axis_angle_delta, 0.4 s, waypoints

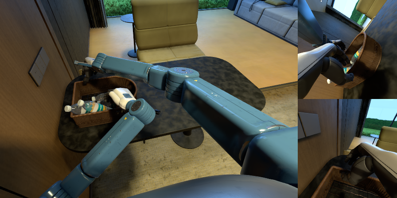R 1002 186 913, 16 50 -85, 98 -1 18, 45, tips 22 34 177, 30 100 178, 5 100 178, -18 100 172, -39 103 155. L 708 16 893, 32 47 -82, -92 -6 -39, 45, tips 21 -34 176, 30 -99 178, 5 -101 178, -17 -109 173, -39 -103 155. Camera 138 -19 1516, 68 -17 -72, -25 -97 0

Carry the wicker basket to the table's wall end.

right position: -2.4 -6.8 6.0; rotation: 0.02 0.72 0.70 0.7; gripper: 6.8; thumb: 0.0 -1.3 0.0; index: 0.0 1.2 0.0; middle: 0.0 1.3 0.0; ring: 0.0 1.3 0.0; little: 0.0 1.3 0.0
left position: 0.0 -0.1 6.2; rotation: 0.57 0.64 0.52 0.2; gripper: 7.1; thumb: 0.0 1.5 0.0; index: 0.0 -1.4 0.0; middle: 0.0 -1.3 0.0; ring: 0.0 -1.3 0.0; little: 0.0 -1.4 0.0
